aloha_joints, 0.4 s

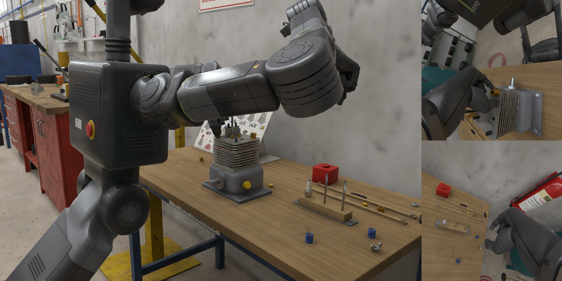R joints 149 78 -114 119 -96 89 -128, 412 -376 1114, 0 0 -100, 97 -26 0, 15, tips 15 26 124, 15 68 125, 6 43 74, -10 41 66, -21 40 59. L joints 96 37 -86 107 123 -70 -78, 372 35 966, 17 -18 -97, 76 65 1, 13, tips 15 -27 124, 15 -67 126, 6 -44 74, -10 -40 66, -22 -39 60. Torso joints 252. Base. Camera -352 -892 1233, 58 78 -24, 80 -60 -1
[1.669, 0.650, -1.498, 1.874, 2.150, -1.223, -1.366, 0.14, 0.015, -0.027, 0.124, 0.015, -0.067, 0.126, 0.006, -0.044, 0.074, -0.010, -0.040, 0.066, -0.022, -0.039, 0.060, 2.600, 1.362, -1.985, 2.070, -1.679, 1.552, -2.226, 0.15, 0.015, 0.026, 0.124, 0.015, 0.068, 0.125, 0.006, 0.043, 0.074, -0.010, 0.041, 0.066, -0.021, 0.040, 0.059, 0.252, 0.000, 0.000, 0.000]

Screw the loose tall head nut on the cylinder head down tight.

[1.865, 0.767, -1.706, 2.181, 1.683, -0.810, -0.375, 0.13, 0.015, -0.027, 0.124, 0.015, -0.066, 0.126, 0.006, -0.044, 0.074, -0.010, -0.040, 0.066, -0.021, -0.039, 0.059, 2.599, 1.363, -1.986, 2.070, -1.681, 1.551, -2.227, 0.15, 0.015, 0.026, 0.124, 0.015, 0.067, 0.125, 0.006, 0.043, 0.074, -0.010, 0.041, 0.066, -0.021, 0.040, 0.059, 0.252, 0.000, 0.000, 0.000]
